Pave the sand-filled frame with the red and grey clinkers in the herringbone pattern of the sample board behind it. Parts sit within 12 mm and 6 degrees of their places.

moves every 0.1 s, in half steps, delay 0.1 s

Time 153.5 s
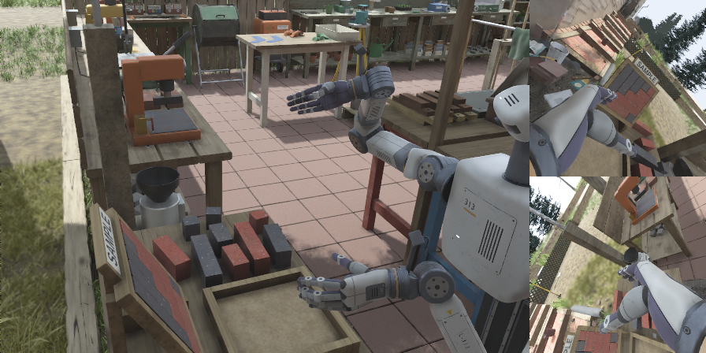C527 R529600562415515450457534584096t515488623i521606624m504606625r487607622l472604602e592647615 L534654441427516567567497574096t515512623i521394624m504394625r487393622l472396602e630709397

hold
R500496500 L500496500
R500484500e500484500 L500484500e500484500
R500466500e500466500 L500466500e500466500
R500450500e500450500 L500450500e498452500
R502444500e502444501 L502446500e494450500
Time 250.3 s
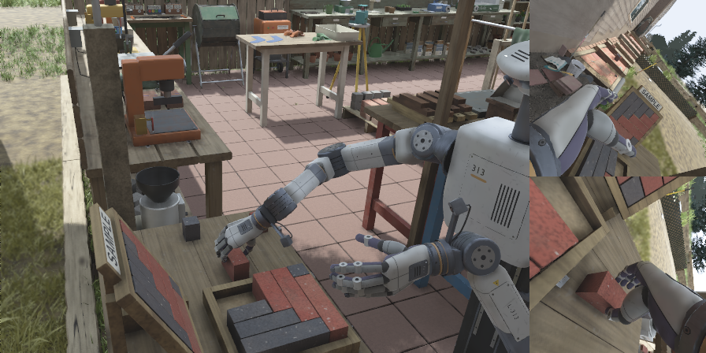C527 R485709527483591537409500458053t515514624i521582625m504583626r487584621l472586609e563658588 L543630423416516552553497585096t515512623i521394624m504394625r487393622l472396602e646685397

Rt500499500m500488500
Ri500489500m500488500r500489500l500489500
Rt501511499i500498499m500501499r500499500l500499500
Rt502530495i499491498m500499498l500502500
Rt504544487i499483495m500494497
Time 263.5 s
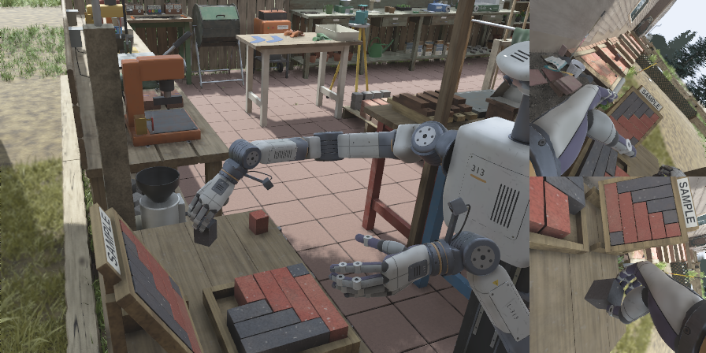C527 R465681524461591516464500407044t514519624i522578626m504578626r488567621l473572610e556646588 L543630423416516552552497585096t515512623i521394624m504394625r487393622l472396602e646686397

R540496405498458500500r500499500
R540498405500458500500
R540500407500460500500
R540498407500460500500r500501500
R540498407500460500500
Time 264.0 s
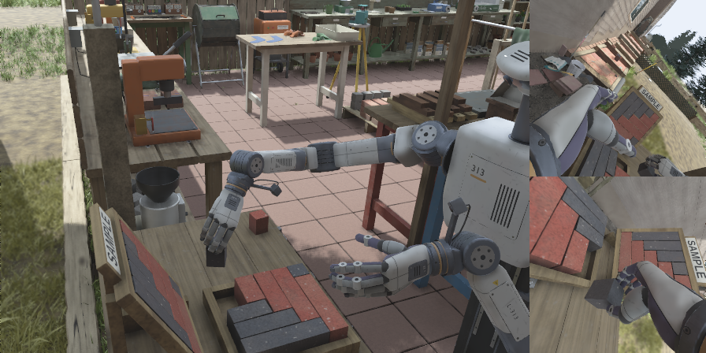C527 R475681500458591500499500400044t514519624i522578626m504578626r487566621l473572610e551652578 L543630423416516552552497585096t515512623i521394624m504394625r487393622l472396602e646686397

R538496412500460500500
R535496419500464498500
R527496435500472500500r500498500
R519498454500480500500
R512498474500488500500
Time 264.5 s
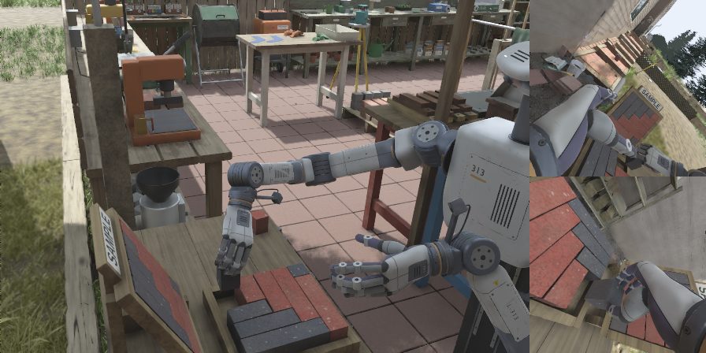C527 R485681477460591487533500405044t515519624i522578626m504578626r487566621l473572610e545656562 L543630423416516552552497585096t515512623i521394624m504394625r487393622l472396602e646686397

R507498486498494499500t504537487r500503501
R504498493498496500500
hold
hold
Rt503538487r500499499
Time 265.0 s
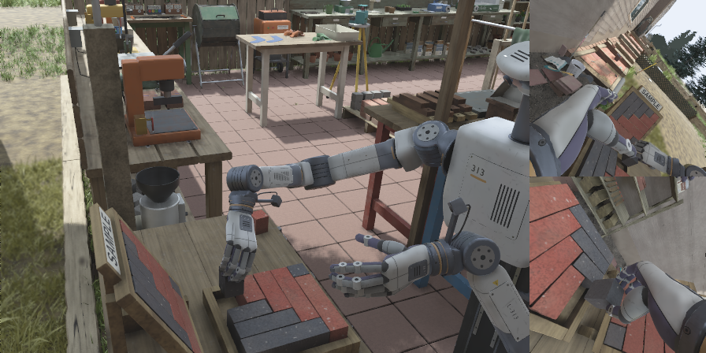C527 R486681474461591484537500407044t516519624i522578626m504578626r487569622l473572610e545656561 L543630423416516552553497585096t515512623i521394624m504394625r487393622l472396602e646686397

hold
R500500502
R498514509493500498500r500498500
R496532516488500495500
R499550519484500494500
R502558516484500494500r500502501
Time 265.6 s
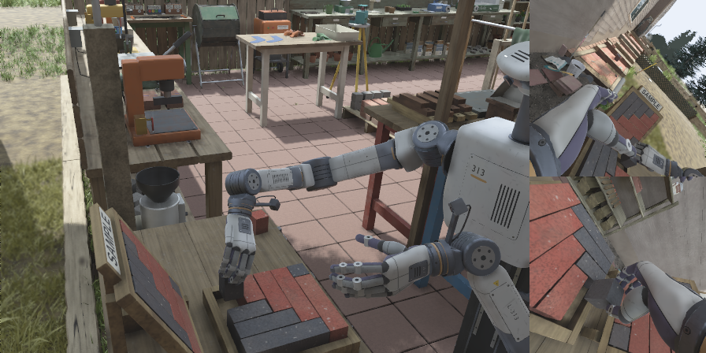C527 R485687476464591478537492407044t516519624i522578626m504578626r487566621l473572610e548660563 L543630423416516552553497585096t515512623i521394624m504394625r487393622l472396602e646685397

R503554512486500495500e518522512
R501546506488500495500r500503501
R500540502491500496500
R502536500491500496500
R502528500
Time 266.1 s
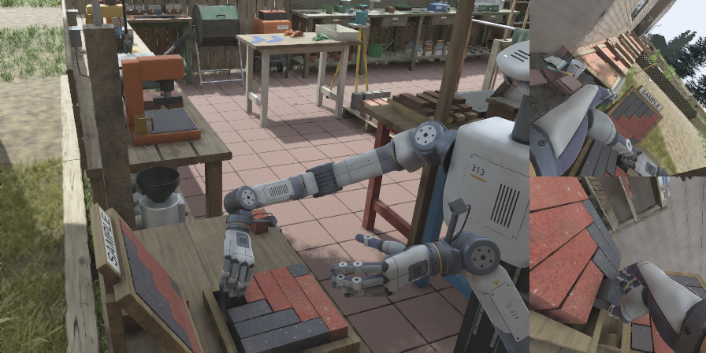C527 R486699477468589469537481409044t516519624i522578626m504578626r487569622l473572610e552665564 L543630423416516552553497585096t515512623i521394624m504394625r487393622l472396602e646685397

R502522500
R501514498
R501510498
hold
Ri498475494r500499499
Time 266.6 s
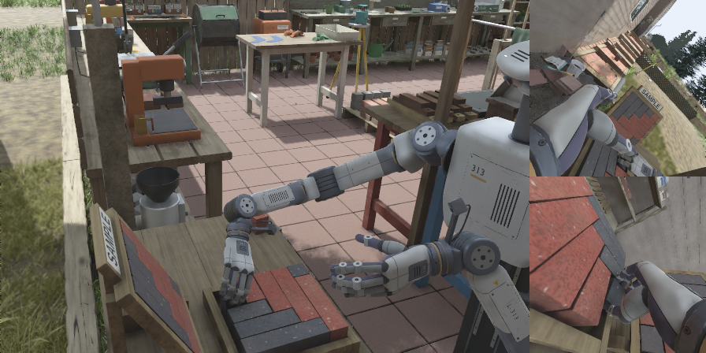C527 R486703477468589468537480409044t516519624i522578626m504578626r487569622l473572610e553667563 L543630423416516552553497585096t515512623i521394624m504394625r487393622l472396602e646685397

R500500502
hold
Rr500498500
R500502500t501520495i500487498m500492498r500499500
Rt501500500i501500500m501500500r500501500
Rt500498500i500502500m500502500r500504500l500502500
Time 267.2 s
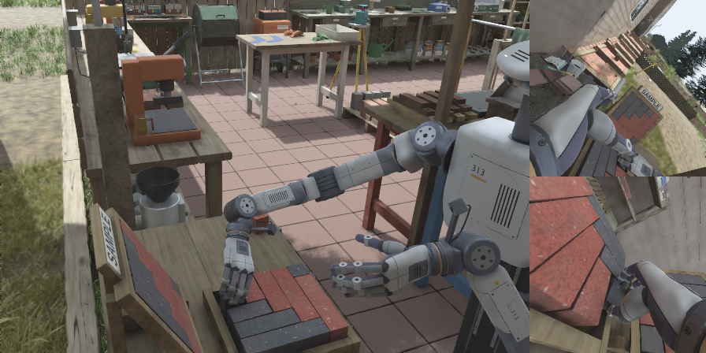C527 R486703477468589468537480409046t515518624i521578626m504579626r487567621l473572610e553667563 L543630423416516552553497585096t515512623i521394624m504394625r487393622l472396602e646685397

Rt500496500i500504500m500504500r500506500l500505500
Rt500492500i500505500m500505500r500511500l500509500
Rt500494500i500505500l500508500
R502498500i500508500r500508500l500507500
R501494498m500498500
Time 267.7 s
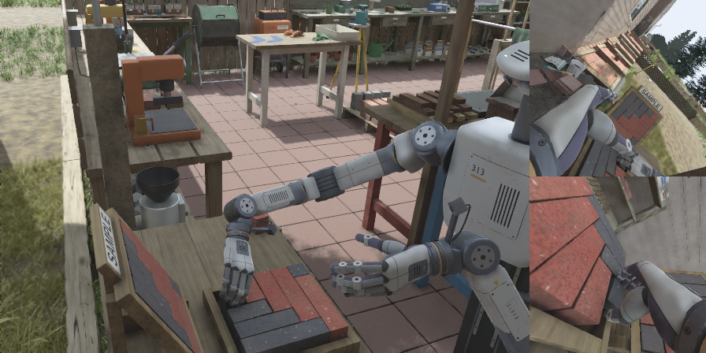C527 R486703477468589468536480409058t515511624i521582626m504584626r487580621l473582610e553667564 L543630423416516552553497585096t515512623i521394624m504394625r487393622l472396602e646685397

R501486498t500499500i501510499m500499499r500504500l500503500
R501480498
R501470498i500509499
R500458500i500501500
R498448500i500493500
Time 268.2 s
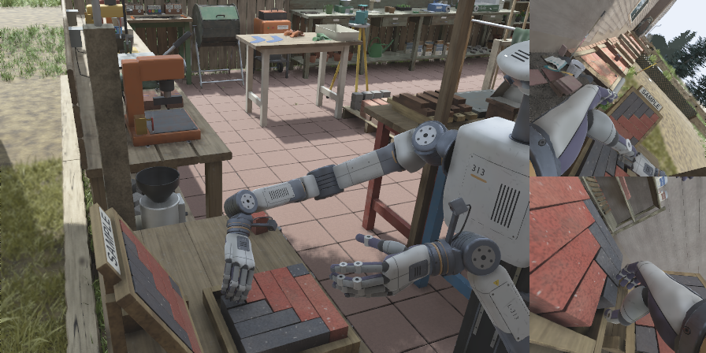C527 R486697477468589468537480409063t515510624i521592625m504583625r487583621l473586610e552665564 L543630423416516552553497585096t515512623i521394624m504394625r487393622l472396602e646685397

R498446500i500492500
R500458500i500494500
hold
hold
hold
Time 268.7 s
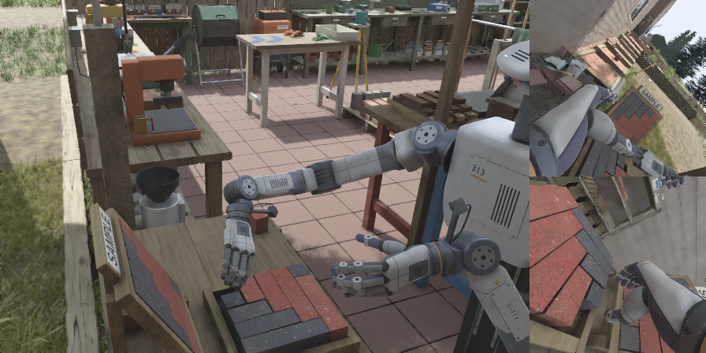C527 R486689477468589468537480409059t515510624i521584625m504583625r487583621l473586610e550662565 L543630423416516552553497585096t515512623i521394624m504394625r487393622l472396602e646685397

hold
R500500500
hold
R498500499
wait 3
B500499499
B498491493
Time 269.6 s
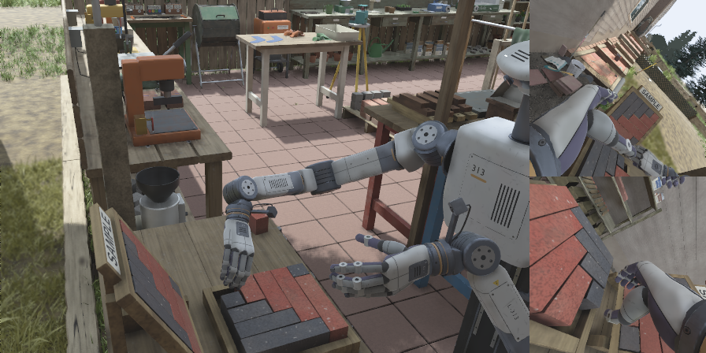C527 R486689477468589468537480409059t515510624i521584625m504583625r487583621l473586610e550662565 L543630423416516552553497585096t515512623i521394624m504394625r487393622l472396602e646685397

B495477482
B493461469
B492448459
R495504514 B492443455
B493444457
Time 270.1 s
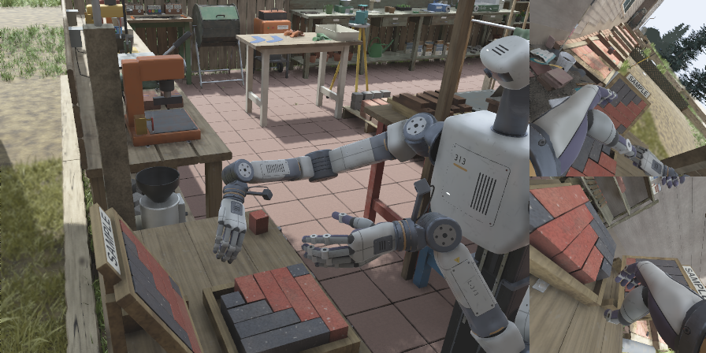C527 R478689508465589471528481406059t515510624i521584625m504583625r487583621l473586610e550662586 L531630450422516560560496580096t515512623i521394624m504394625r487393622l472396602e633685411

B496454464
B499468475
B500485488
hold
hold
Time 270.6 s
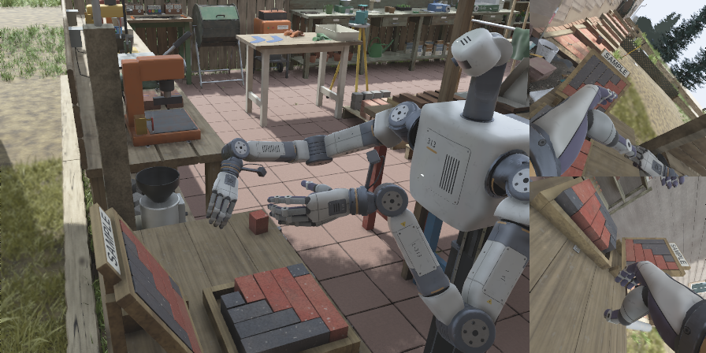C527 R472689543463589474519480404059t515510624i521584625m504583625r487583621l473586610e552663617 L518630480427517567567497574096t515512623i521394624m504394625r487393622l472396602e615685434

hold
hold
hold
hold
hold
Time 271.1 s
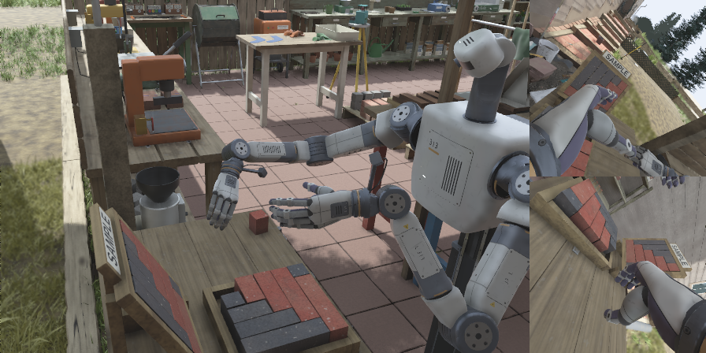C527 R472689541462589474519480404059t515510624i521584625m504583625r487583621l473586610e552662616 L519630479427516567567497574096t515512623i521394624m504394625r487393622l472396602e615685433

hold
hold
hold
R504484509502498500500r500501501l500501500
R513468519502494500500i500501500m500501500
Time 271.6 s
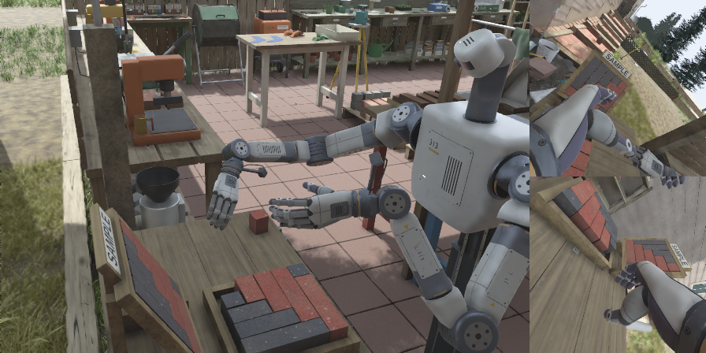C527 R473688542463589475520481404059t515510624i521584625m504583625r487584621l473586610e552662617 L519630478427516567567497574096t515512623i521394624m504394625r487393622l472396602e615685434

R530468544504490501500r500501500
R548484568508486500500t500499500l500501500
R559496586511484501500
R563500593511482501500m500501500r500501500
R565502595511480501500
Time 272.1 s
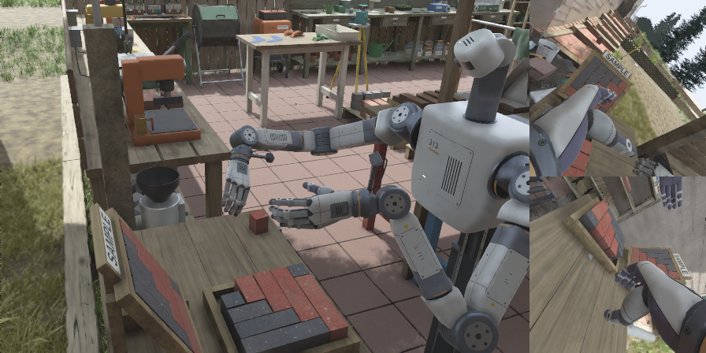C527 R483684556464590476529487405060t515509624i521584625m504584625r487585621l473588610e557658627 L519630478427516567567497574096t515512623i521394624m504394625r487393622l472396602e615685434

R565506593511482501500t500499500i500501500m500501500r500501500l500501500
R564516591511482501500
R561530588511482501500t500499500m500501500r500501500e555442560
R549544570510482499500e542452543
R534554551508486500500
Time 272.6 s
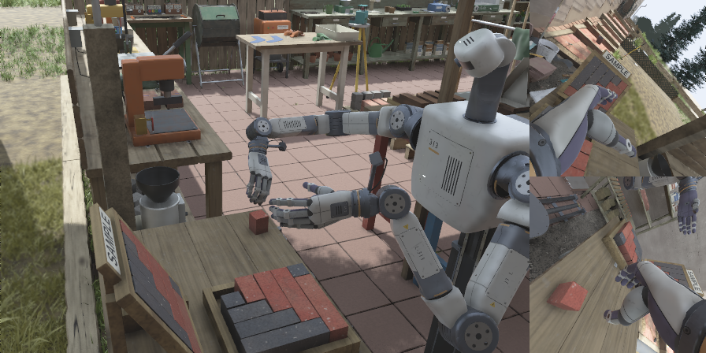C527 R500689581466592479546497411062t515508624i521585625m504585625r487586621l473589609e574644647 L519630478427516567567497574096t515512623i521394624m504394625r487393622l472396602e615685434

R520550528506490500500
R507538513504494501500
R503522503502496501500
R502514501
hold
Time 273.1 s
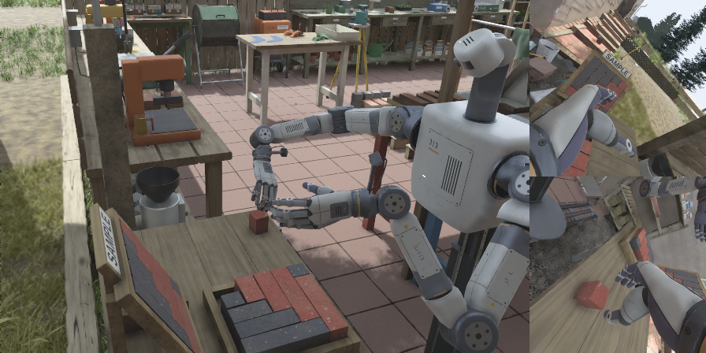C527 R503698584467592480551500414062t515508624i521585625m504586625r487586621l473589609e576644648 L519630478427516567567497574096t515512623i521394624m504394625r487393622l472396602e615685434

hold
hold
R498514500
R498528500502500500500
R500538500
R500538500
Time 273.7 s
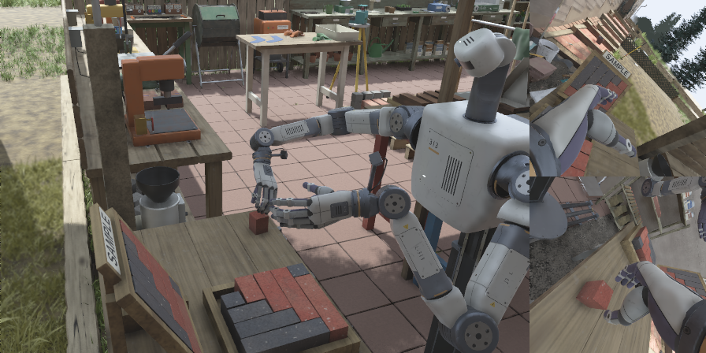C527 R503702585467592481551500414062t515508624i521585625m504586625r487586621l473589609e575647646 L519630478427516567567497574096t515512623i521394624m504394625r487393622l472396602e615685434

R500534500
R500524500t500501500i500499500r500497500l500497500
R500514500t500507500i500496500m500499500
R500508502t500502500i500498500m500497500r500498500
R500504500t500508499i500495500
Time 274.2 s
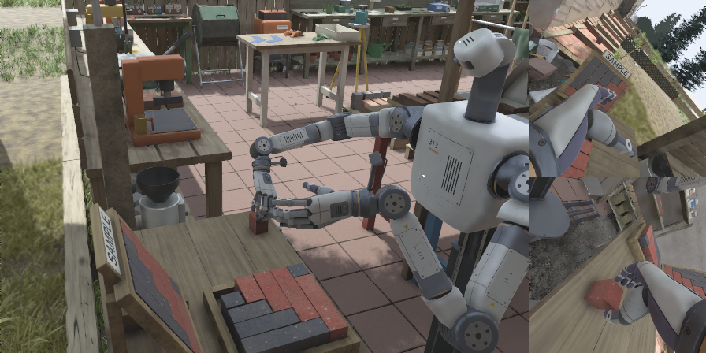C527 R503708585467592481551500414060t515510624i521584625m504586625r487584621l473586610e576650645 L519630478427516567567497574096t515512623i521394624m504394625r487393622l472396602e615685434

Rt500498500i500501500
Rt500504500i500494500m500495500r500494500l500495500
Rt500510500i500488500m500488500r500488500l500489500
Rt500511500m500488500r500488500l500489500
Rt500505499i500498500m501500500r500496500l500497500
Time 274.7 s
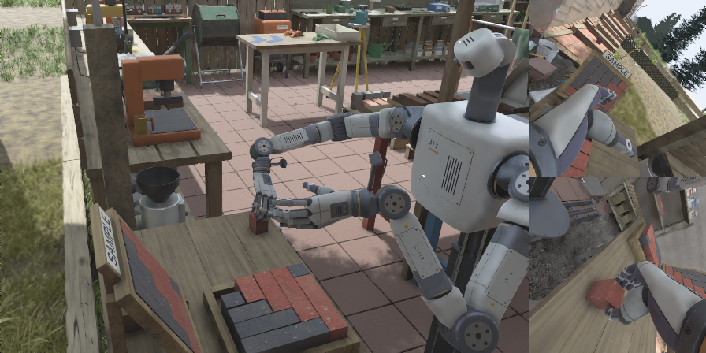C527 R503709584467592481551500414046t515516625i521577625m504577625r487575622l473577610e576650645 L519630478427516567567497574096t515512623i521394624m504394625r487393622l472396602e615685434

Rt502524495i499491498m500498499r500501500
Rt504540487i499482496m500494497
R502498500t504543484i499477494m500489496
R502484500t504543484i499473493m500485496r500498500l500497500
R501464498i499472493r500497500l500496500
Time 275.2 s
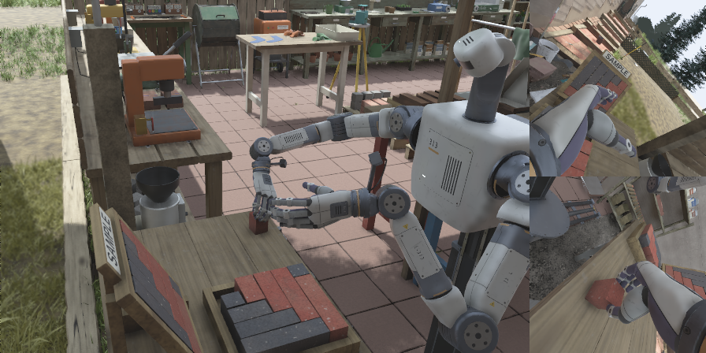C527 R503709585467592481551500414044t515520624i521579625m504579625r487574622l473577610e576650645 L519630478427516567567497574096t515512623i521394624m504394625r487393622l472396602e615685434

R498436490500502500500m501484496r501494499
R494418477500504500500r501494499
R491412455
R487420431500504500500
R482436412500504500500
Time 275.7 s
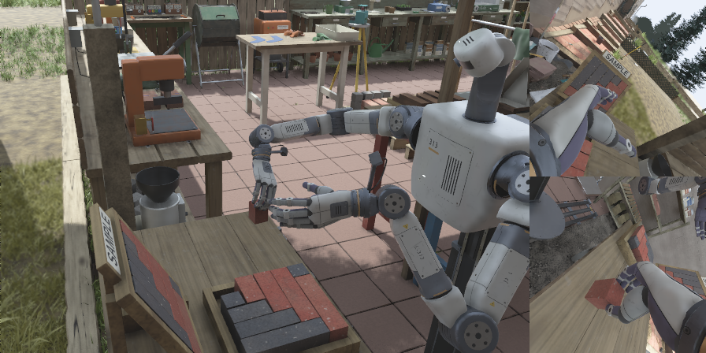C527 R502694580467593482549501413044t516519624i520578625m504578625r488573622l473573610e574645646 L519630479427516567567497574096t515512623i521394624m504394625r487393622l472396602e615685434

R479450400498504500500
R477464394498504500500
R479474392500504500500
R478482390500504500500
R479488392498504500500
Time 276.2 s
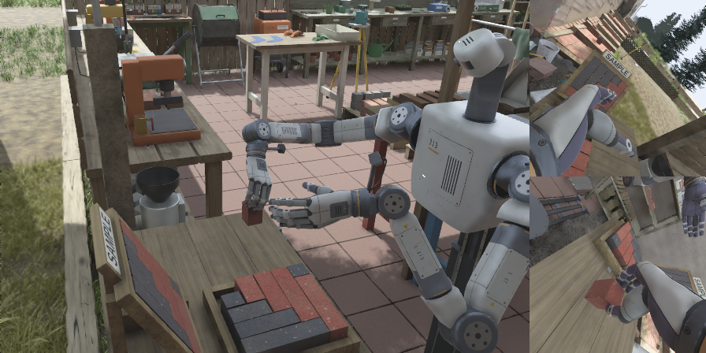C527 R496682553466593483546501411044t517519624i520578625m504577625r488573622l473573610e557656628 L519630478427516567567497574096t515512623i521394624m504394625r487393622l472396602e615685434

R476492390498504500500t502543483i500473493r500494499
R476496390500504500500
R476496389500504500500
R478498390498506500500
R479498392
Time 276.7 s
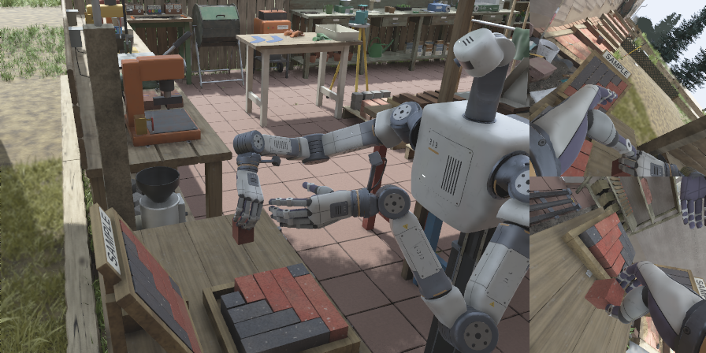C527 R490681528466593484543500410044t516519624i521578625m504577625r487573622l473573610e547660610 L519630478427516567567497574096t515512623i521394624m504394625r487393622l472396602e615685434

R478498390499504502500
R478498390500504502500t501543483
R479498392500504502500
R481498402500504500500
R484496420498504500500
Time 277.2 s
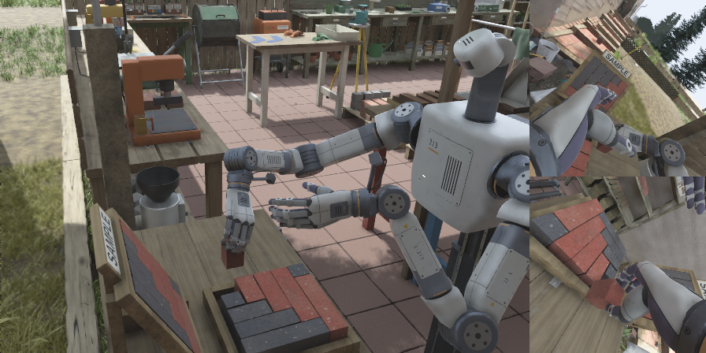C527 R484681500465593486539500408044t516519624i521578625m504577625r487573622l473573610e538659586 L519630478427516567567497574096t515512623i521394624m504394625r487393622l472396602e615685434

R490498443
R493498463
R495498481
R497496488
hold
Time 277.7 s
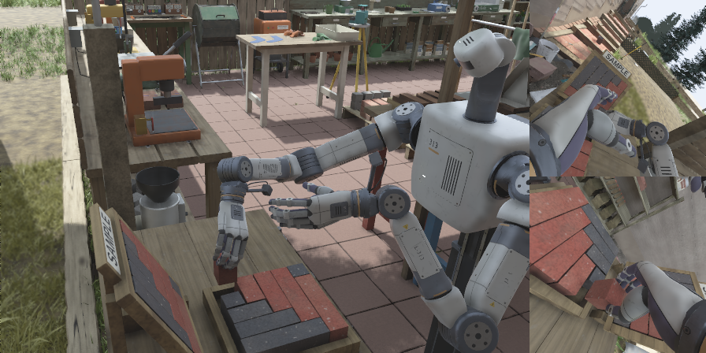C527 R481681486465593486538500407044t516519624i521578625m504578625r487573622l473573610e536657573 L519630478427516567567497574096t515512623i521394624m504394625r487393622l472396602e615685434

hold
hold
R502498501
hold
R501506504498500499500
R497520513493498498500t500543483i500473493
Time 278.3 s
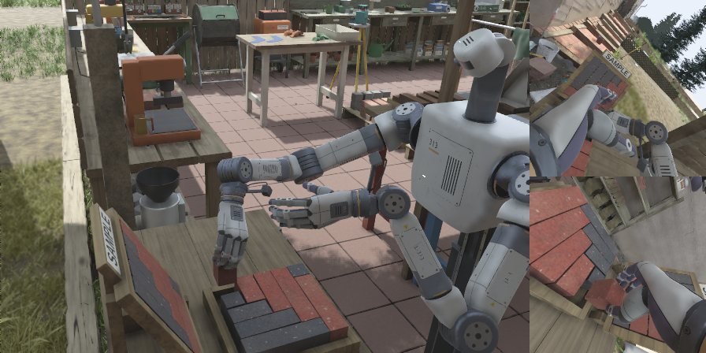C527 R481681486465593485538499407044t516519624i521578625m504578625r487573622l473573610e536657573 L519630478427516567567497574096t515512623i521394624m504394625r487393622l472396602e615685434

R498538517488496495500
R503554514486498495500
R506558509486500495500
R503552505488500495500t502542484i500474493m500486496e516528514
R499540504489500497500e510518508
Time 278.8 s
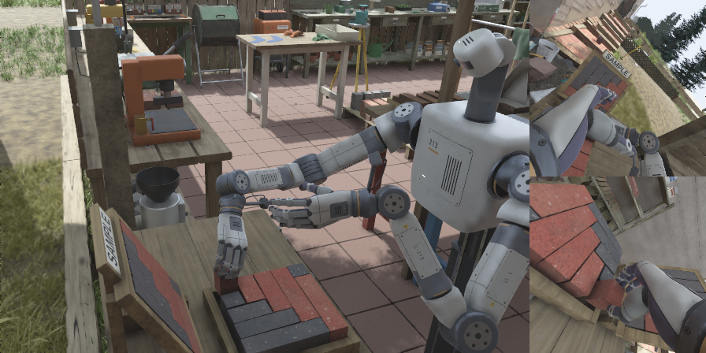C527 R481693488469592476539489408044t514519624i521577626m504578625r487574622l473573610e540664576 L519630478427516567567497574096t515512623i521394624m504394625r487393622l472396602e615685434

R499538504491500496500t503541485i499475494
R501534504493500498500
R501524504496500499500
R500516502
R500512502
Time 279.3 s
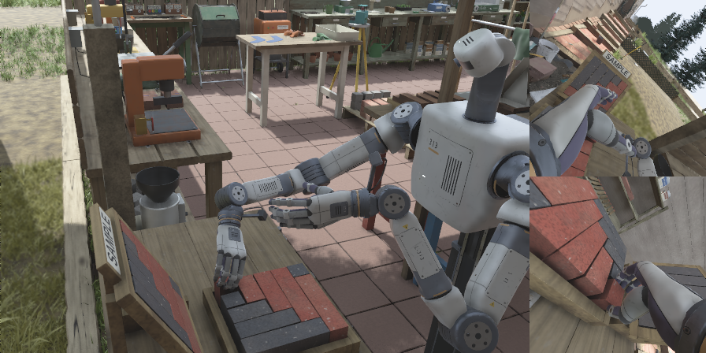C527 R481702489471591470538482409044t514519624i521577626m504578625r487573622l473573610e543668577 L519630478427516567567497574096t515512623i521394624m504394625r487393622l472396602e615685434

R500508502t503540486m500487497r501493498
R500504502
hold
hold
R500502502t501521495i500487498m500493498r500497499
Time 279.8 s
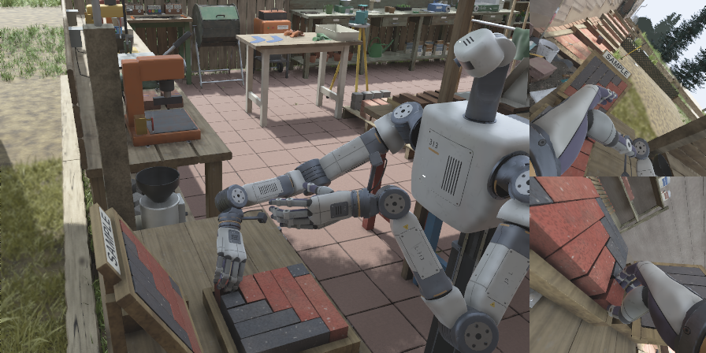C527 R481703488471591470538482409044t514519624i521578626m504578625r487574622l473573610e543668577 L519630478427516567567497574096t515512623i521394624m504394625r487393622l472396602e615685434

Rt500499500i500499500m500499500r500500501
Rt500498500i500502500m500502500r500502500l500502500
Rt500496500i500504500m500504500r500505500l500505500
Rt500492500i500505500m500505500r500507499l500508500
Rt501495500i500505500m500504500l500507500
R500498500t501496500i499506500m501504500r500504500l500506500
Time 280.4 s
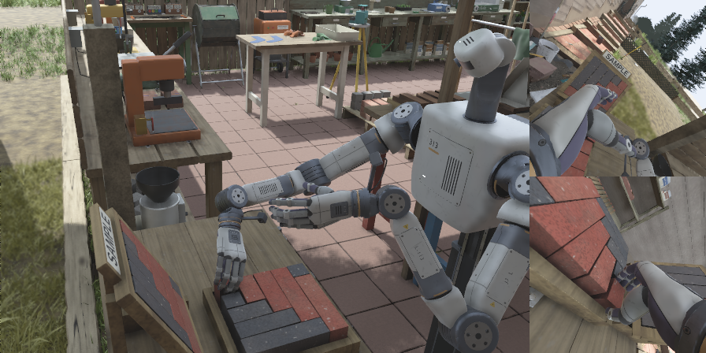C527 R481703489471591470538482409056t514512624i521582626m503583626r487579622l473579610e543669577 L519630478427516567567497574096t515512623i521394624m504394625r487393622l472396602e615685434

R500492498t501500500
R500486498t500499500i499507499m500501500r500503500l500504500
R501480498i500507499m500497500
R502472500t500497500i500509499m500499500r500504500l500504500
R502458500i500502500
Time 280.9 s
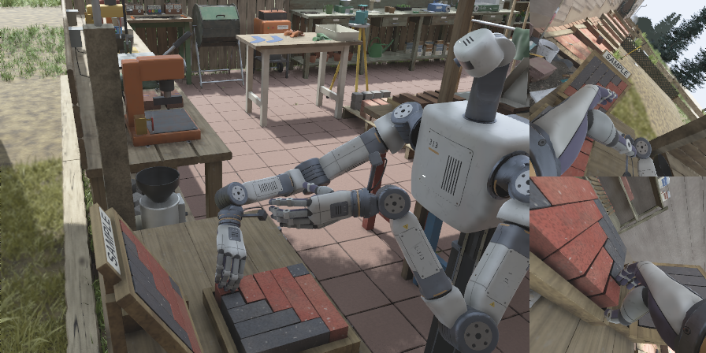C527 R481699489471591470538482409063t515510624i521591625m504584626r487584622l473587610e543667578 L519630478427516567567497574096t515512623i521394624m504394625r487393622l472396602e615685434

R505440503t500496500i500497501m500503500r500504500l500503499
R512420505
R523408511t500496500i500499500m500505500r501504500l500504499
R537402515l500502499
R550412518t500495500i500504500m500505500r500504500l500503499
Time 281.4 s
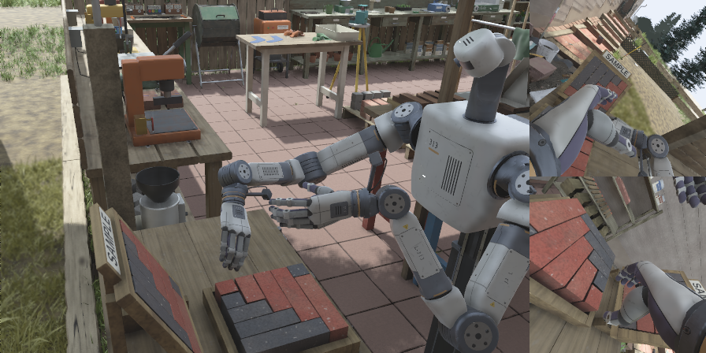C527 R485682490471591470538482409069t515505624i521589626m504589626r487589622l473591608e540664581 L519630478427516567567497574096t515512623i521394624m504394625r487393622l472396602e615685434

R555428521m500503500l499503499
R551450520t500495500i500504500m500504500r500504500l499504499
R537472515
R523486509t500496500i500504500m500504500r500505500l500503499
R514494505
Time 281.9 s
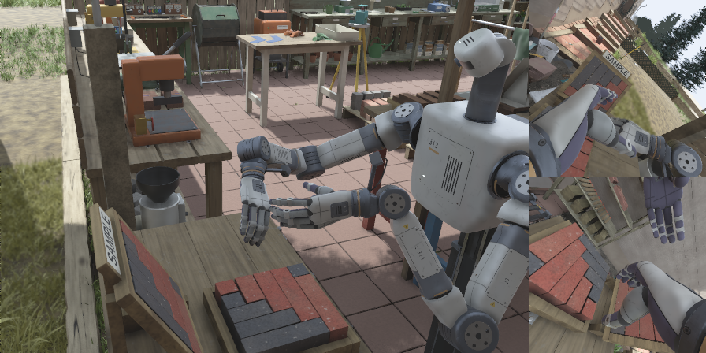C527 R496668495471591470538482409081t515499624i521594626m504594626r488594622l472596607e540662589 L519630478427516567567497574096t515512623i521394624m504394625r487393622l472396602e615685434

R507496502
hold
R500500500
hold
hold
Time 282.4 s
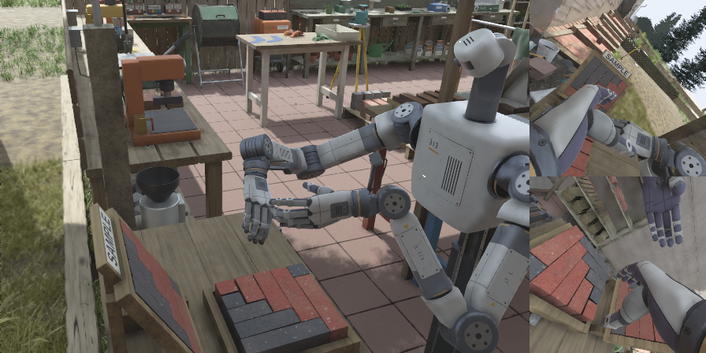C527 R498667495471591470538482409085t515497624i521597626m504597626r487597622l472598606e541662590 L519630478427516567567497574096t515512623i521394624m504394625r487393622l472396602e615685434

hold
hold
hold
hold
hold
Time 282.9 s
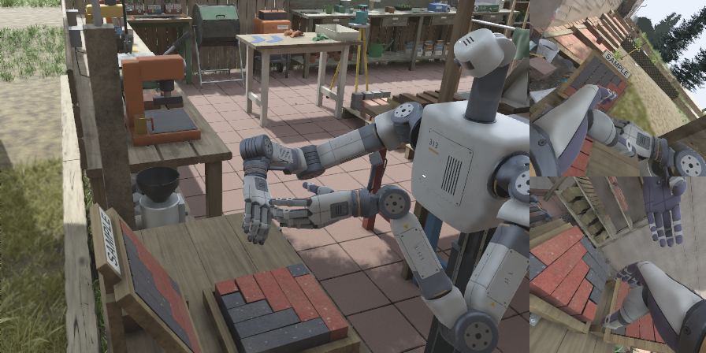C527 R498667495471591470538482409085t515497624i521597626m504597626r487597622l472598606e541662590 L519630478427516567567497574096t515512623i521394624m504394625r487393622l472396602e615685434

done
